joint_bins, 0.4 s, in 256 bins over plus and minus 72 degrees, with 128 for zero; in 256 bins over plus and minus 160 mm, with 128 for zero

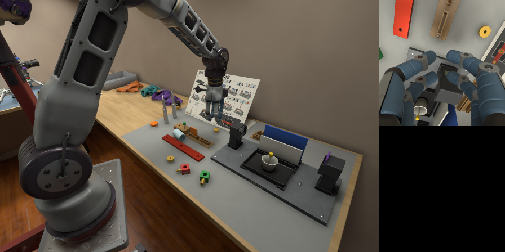R joints -20 30 99 0 50 -22, 833 195 921, 1 0 -100, 73 68 1, 14, tips 18 -15 147, 18 15 146, -18 15 147, -18 -15 146. Torso joints 353. Base. Camera 489 -401 1291, 30 80 -52, 92 -38 -6

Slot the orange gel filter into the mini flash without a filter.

110 131 132 128 120 174 28 128 128 128 128 128 128 128 128 128 128 128 128 128 128 128 128
